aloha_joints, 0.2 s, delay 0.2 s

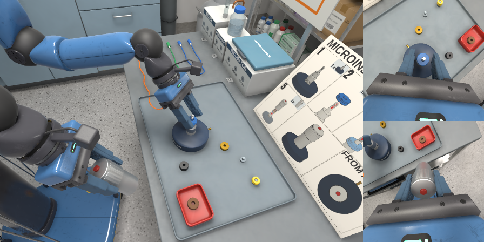R joints -25 -16 136 -12 -92 -160, 402 -116 168, 51 1 -86, 2 -100 0, 46. L joints -9 4 100 14 -70 158, 572 86 97, 52 -31 -79, -51 -86 0, 40. Torso joints 785. Camera 521 -291 564, 4 62 -79, 100 -1 4
[-0.159, 0.073, 1.754, 0.241, -1.219, 2.750, 0.43, -0.437, -0.277, 2.380, -0.206, -1.599, -2.788, 0.49, 0.785]

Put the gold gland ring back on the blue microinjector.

[-0.161, 0.113, 1.847, 0.228, -1.355, 2.787, 0.43, -0.437, -0.278, 2.381, -0.206, -1.599, -2.789, 0.39, 0.785]
